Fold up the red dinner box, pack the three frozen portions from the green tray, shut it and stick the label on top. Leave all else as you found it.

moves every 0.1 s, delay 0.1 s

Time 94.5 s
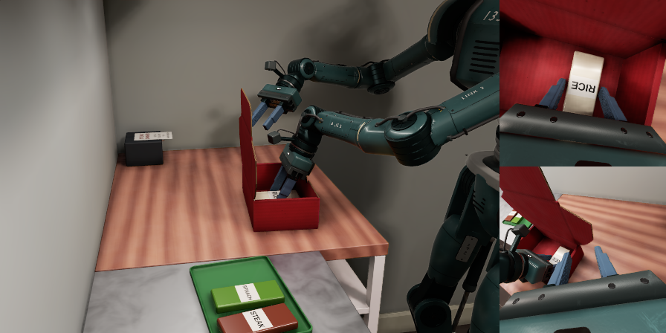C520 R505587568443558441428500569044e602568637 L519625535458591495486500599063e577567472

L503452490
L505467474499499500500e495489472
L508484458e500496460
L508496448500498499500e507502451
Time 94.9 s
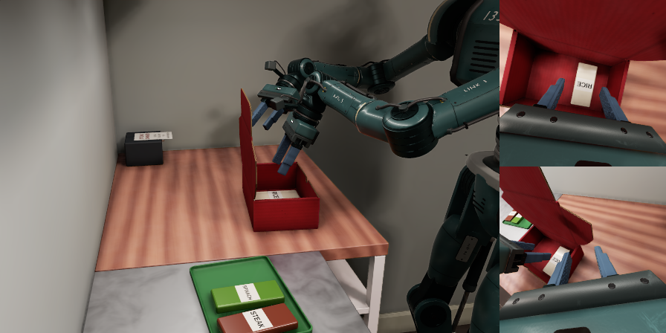C520 R505587568443558441428500569044e602568637 L520606530458590494486500599066e574561464

L509500447e512504451
L509501448500498500500e515502452
L509501448e518500453
L508500447e520498455
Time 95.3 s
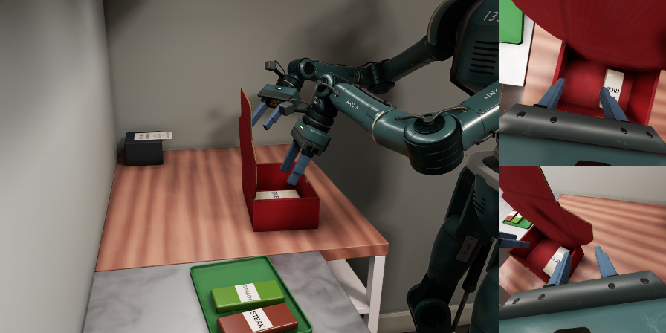C520 R505587568443558441428500569044e602568637 L524605508458591494484499599066e579562444

L508500447500499500500e522495456
L508502447500498500500
L505502448
L500504448499498500500
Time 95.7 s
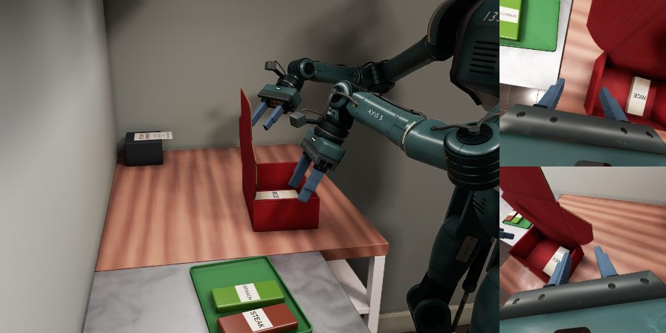C520 R505587568443558441428500569044e602568637 L528605486458591493482499598066e588561425

L494506448
L487509451500498499500
L481511453500498500500
L476512456500498500500e508493490
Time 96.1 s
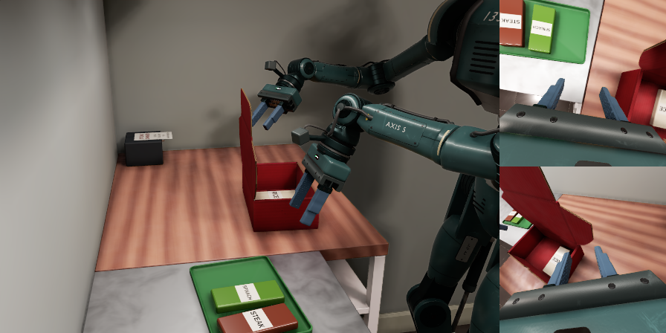C520 R505587568443558441428500569044e602568637 L526607464459591492480500598066e598558412

L473513457
L471513458500498500500
L471514459
L471514460499498501500
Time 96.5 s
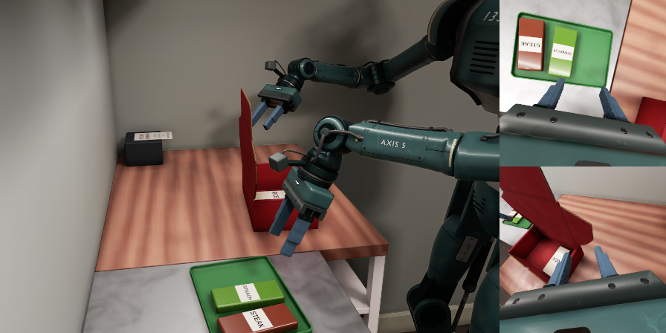C520 R505587568443558441428500569044e602568637 L515613445459591491477499597066e600556410

L473513462
L483508475
hold
hold
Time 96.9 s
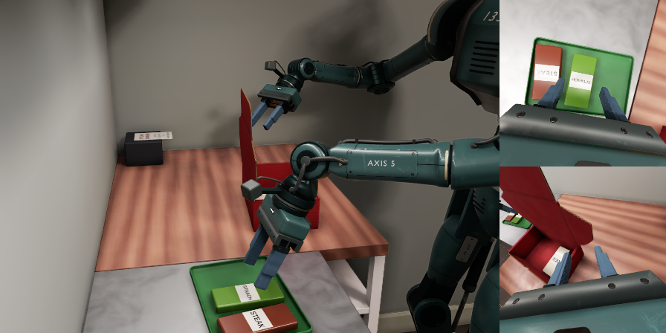C520 R505587568443558441428500569044e602568637 L504618430459591490476500597066e597557413

hold
L498512500500499500500
L495523500500498500500
L495525500
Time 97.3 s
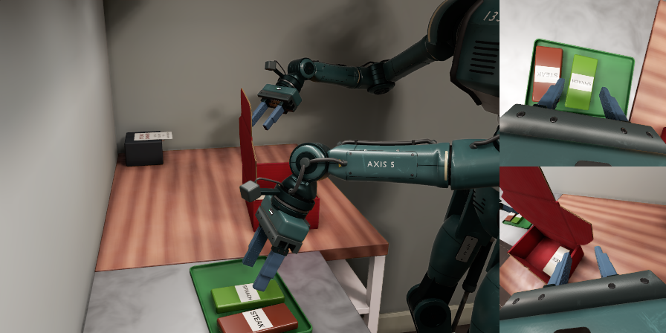C520 R505587568443558441428500569044e602568637 L504620430459591490475500597066e597557413

L496520500
L499512500
hold
hold
